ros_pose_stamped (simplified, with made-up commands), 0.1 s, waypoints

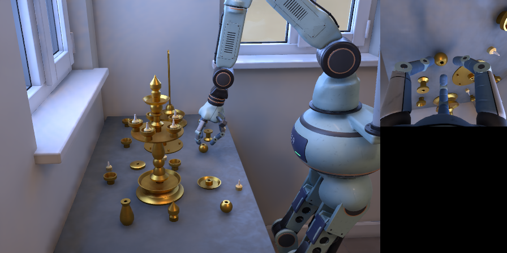R 402 -93 55, 25 -7 -97, 95 -20 26, 44, tips 0 -30 147, 26 15 147, -26 15 147. Base. Camera 521 1183 648, -5 -92 -39, -100 5 -1
pose: {position: {x: 0.4021, y: -0.0932, z: 0.0546}, orientation: {x: 0.770, y: 0.625, z: 0.076, w: 0.104}}
gripper: {position: 0.0437}
thumb: {thumb_x: 0.0000, thumb_y: -0.0300, thumb_z: 0.1468}
index: {index_x: 0.0256, index_y: 0.0150, index_z: 0.1467}
middle: {middle_x: -0.0259, middle_y: 0.0149, middle_z: 0.1467}
base: {forward: 0.0000, left: 0.0000, turn_left: 0.000}

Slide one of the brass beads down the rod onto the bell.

pose: {position: {x: 0.4024, y: -0.0955, z: 0.0280}, orientation: {x: 0.770, y: 0.626, z: 0.074, w: 0.104}}
gripper: {position: 0.0438}
thumb: {thumb_x: 0.0000, thumb_y: -0.0295, thumb_z: 0.1467}
index: {index_x: 0.0258, index_y: 0.0149, index_z: 0.1469}
middle: {middle_x: -0.0252, middle_y: 0.0151, middle_z: 0.1465}
base: {forward: 0.0000, left: -0.0003, turn_left: 0.000}
